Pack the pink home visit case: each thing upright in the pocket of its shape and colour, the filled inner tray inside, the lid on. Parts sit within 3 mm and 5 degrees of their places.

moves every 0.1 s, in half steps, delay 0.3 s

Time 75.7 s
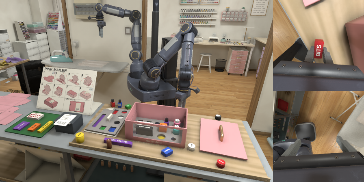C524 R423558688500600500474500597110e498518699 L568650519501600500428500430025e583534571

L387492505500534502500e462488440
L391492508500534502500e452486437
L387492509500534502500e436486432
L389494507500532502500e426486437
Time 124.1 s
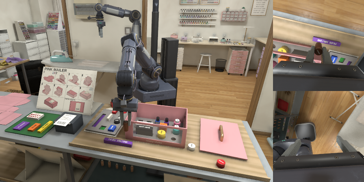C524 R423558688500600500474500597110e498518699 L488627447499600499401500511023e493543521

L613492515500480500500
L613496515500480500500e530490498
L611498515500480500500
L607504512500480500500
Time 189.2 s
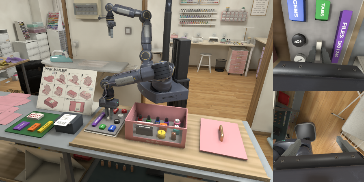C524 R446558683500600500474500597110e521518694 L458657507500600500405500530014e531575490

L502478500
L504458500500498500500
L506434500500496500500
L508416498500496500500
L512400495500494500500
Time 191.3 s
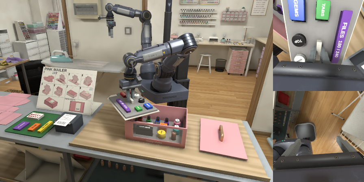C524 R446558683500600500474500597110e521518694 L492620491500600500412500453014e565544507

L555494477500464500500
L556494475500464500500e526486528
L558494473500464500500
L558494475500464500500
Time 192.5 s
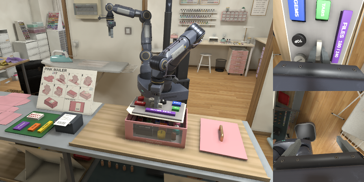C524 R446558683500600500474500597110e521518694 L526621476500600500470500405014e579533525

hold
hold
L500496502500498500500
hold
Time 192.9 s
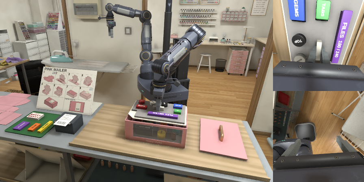C524 R446558683500600500474500597110e521518694 L528624475500600500473500404014e580534524

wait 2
L502500502
L500506500500502500500
L500508500
L500508502
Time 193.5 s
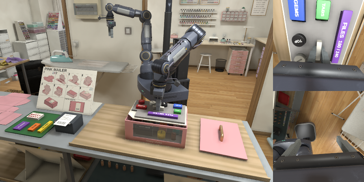C524 R446558683500600500474500597110e521518694 L528625475500600500474500403014e580534524

L502508502
L502508502
L502508502
L502508502
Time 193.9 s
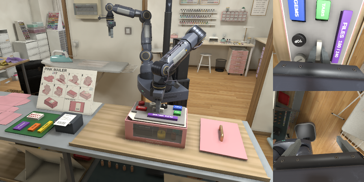C524 R446558683500600500474500597110e521518694 L528627475500600500473500404014e580535523

L502506502
L500506502
L500508502
L500508502
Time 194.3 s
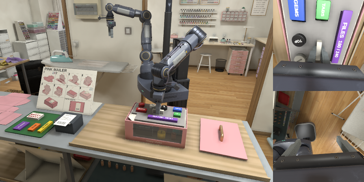C524 R446558683500600500474500597110e521518694 L528630475500600500474500404014e581536521

L502508502
L502508502
L502508502
L500506502
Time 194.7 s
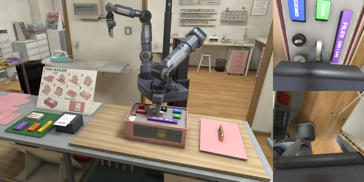C524 R446558683500600500474500597110e521518694 L527632475500600500473500404014e581537520

L500506502
L502508502
L502508502
L502508502
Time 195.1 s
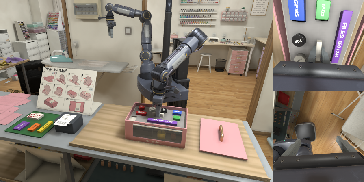C524 R446558683500600500474500597110e521518694 L527634475500600500473500404014e581538519

L502508502
L500506502
L500506502
L500506502
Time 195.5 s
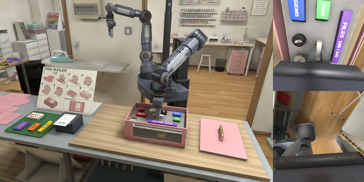C524 R446558683500600500474500597110e521518694 L528637475500600500474500404014e581540517

L502506502500500500510
L502500502500500500508
hold
hold
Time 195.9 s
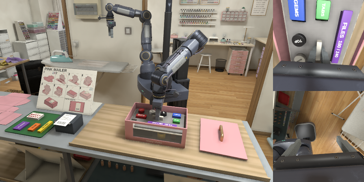C524 R446558683500600500474500597110e521518694 L527639475500600500474500404014e581541516

hold
hold
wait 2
L504480500500502500500
L510462499500506500500e509484521
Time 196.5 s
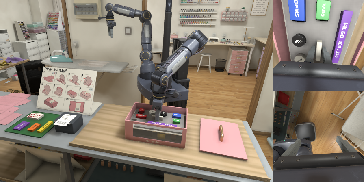C524 R446558683500600500474500597110e521518694 L528639475500600500474500404022e581541516

L528458498500514500500e518484529
L546464495500524500503e526488534
L560474494500532500500e536496532
L567484492500536500500
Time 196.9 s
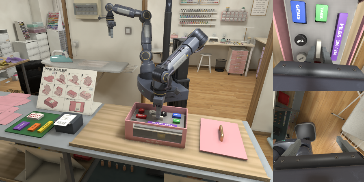C524 R446558683500600500474500597110e521518694 L530633475500600500468500405022e583538520

L569490490500538500500
L569490490500538500500
L571490492500538500500
L569490492500538500500
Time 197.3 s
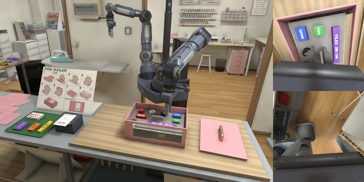C524 R446558683500600500474500597110e521518694 L542629473500600500448500414025e589538525

L569494490500538500500
L567498490500538498500e543528517
L569500492500538498500
L571500490500538500500
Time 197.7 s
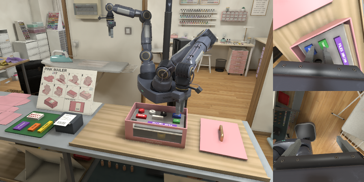C524 R446558683500600500474500597110e521518694 L557627471499600500426499433025e599541531

L569504490500538500500
L567508492500536498500
L569514492500538498500
L567518492500538500500
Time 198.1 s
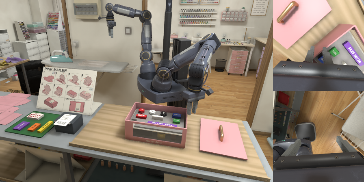C524 R446558683500600500474500597110e521518694 L572628469499600500410500457025e608547535

L567518490500536500500e531540510
L569520490500538498500
L567520490500538500500
L567520492500538500500
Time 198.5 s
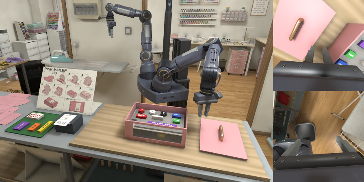C524 R446558683500600500474500597110e521518694 L587631467499600500401500484025e614554538

L567520492498536498500
L561520492498534498500
L549526493500528500500
L536532496500520500500
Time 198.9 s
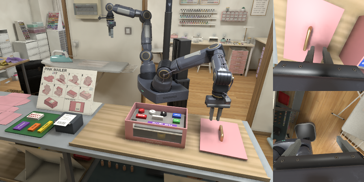C524 R446558683500600500474500597110e521518694 L602636465500600501401499512025e620562539

L520530497500512500500
L508520498
L502510500
hold
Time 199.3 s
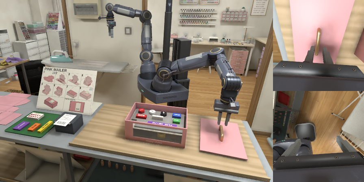C524 R446558683500600500474500597110e521518694 L612643463499600500405499531025e623570539

hold
L498498502
hold
L498506502
L496518502500502500500
L496532502e506522496
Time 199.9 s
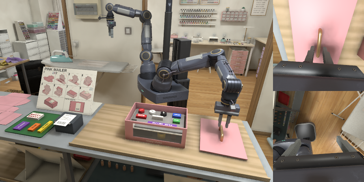C524 R446558683500600500474500597110e521518694 L612644463500600500405499532025e623570539

L498540500e508528496
L500538500
L500528502
L498516502
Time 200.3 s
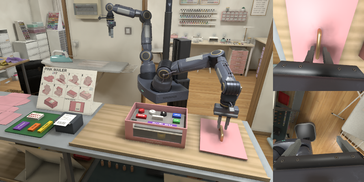C524 R446558683500600500474500597110e521518694 L612649463500600501405499532025e624574538

L498506500
hold
hold
L500498502500500500475
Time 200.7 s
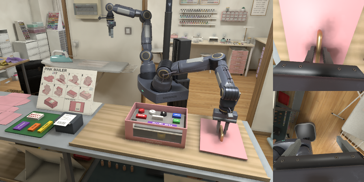C524 R446558683500600500474500597110e521518694 L612655463499600500405499532025e625577538

hold
hold
hold
hold
hold
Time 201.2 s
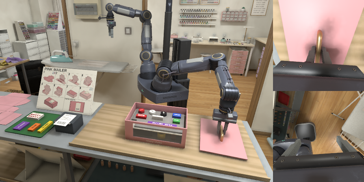C524 R446558683500600500474500597110e521518694 L612655463500600500405499532014e625577538

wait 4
L498500500
hold
hold
L496480502
L496458502
L492432502498504498500
L486416503498506498500
L480402505500510500500
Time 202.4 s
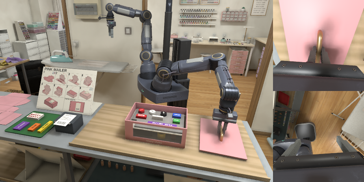C524 R446558683500600500474500597110e521518694 L612654463499600501405499532013e625576538

L476396505500514500500e483454509
L468398506500516500500e484458507
L459406508500520500500e482460505
L445436509500528500500
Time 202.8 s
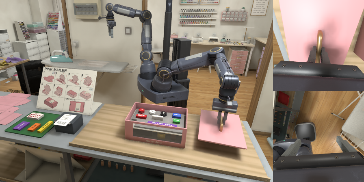C524 R446558683500600500474500597110e521518694 L609637464500600500407500537013e622566540

L433472512500534500500
L427490512500536500500
L427494512500536500500
L427496512500536500500
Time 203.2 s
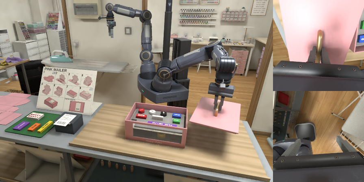C524 R446558683500600500474500597110e521518694 L598618465500600500416500554013e618557541

L427496514500538500500e491504479
L425496514500538502500
L429498512500536502500
L427496512500536500500
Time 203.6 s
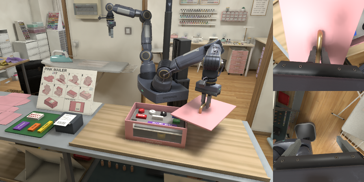C524 R446558683500600500474500597110e521518694 L582617467501600500435501576013e616556537

L427496512500536500500
L427496512500536500500e482504467
L429496512500536500500e480506465
L429496514500536500500e478504465
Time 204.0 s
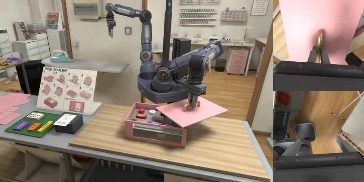C524 R446558683500600500474500597110e521518694 L568617470500600500455500589013e613556533

L427496514500536500500
L427498514500538500500
L427498512500538502500
L431496512500536502500
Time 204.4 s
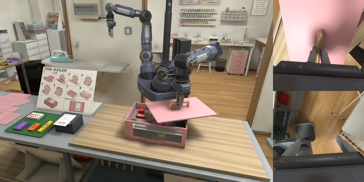C524 R446558683500600500474500597110e521518694 L550617472501600500485500599013e607557523

L435498512500534500500e466508462
L447508511500528500500
L459518508500520500500
L478522505500512500500
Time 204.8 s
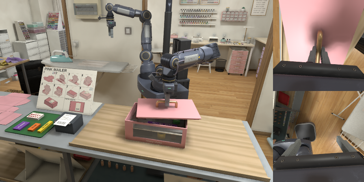C524 R446558683500600500474500597110e521518694 L536617474500600500510500600013e602557517

L492518504
hold
L500500502
hold
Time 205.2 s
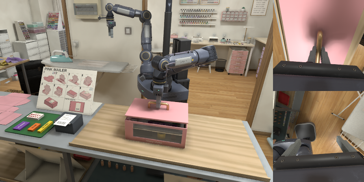C524 R446558682500600500474500597110e521518694 L527621475501600500526500596013e597560511

hold
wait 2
L504496502
hold
hold
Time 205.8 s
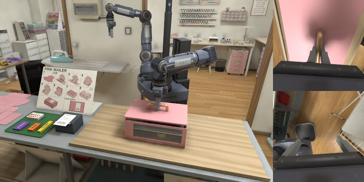C524 R446558683500600500474500597110e521518694 L527622475501600500526500597013e596560510

hold
L502500502
L504504502
L504506502
L502508502
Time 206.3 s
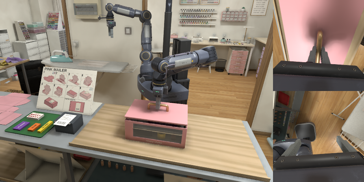C524 R446558683500600500474500597110e521518694 L527622475501600500526500597013e597560511

L500508502
L500508502
L500506502
L500508502500502500510
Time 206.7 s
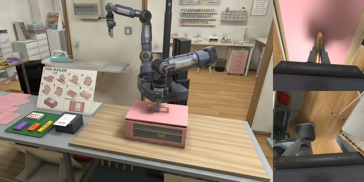C524 R446558683500600500474500597110e521518694 L528625476501600500526500597013e597561511

L500504502500502500508
hold
L502502502500500500500
hold
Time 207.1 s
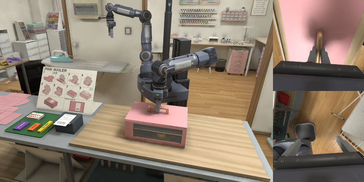C524 R446558683500600500474500597110e521518694 L528626475500600500527500596013e597562510

hold
hold
hold
L500478500500500500539
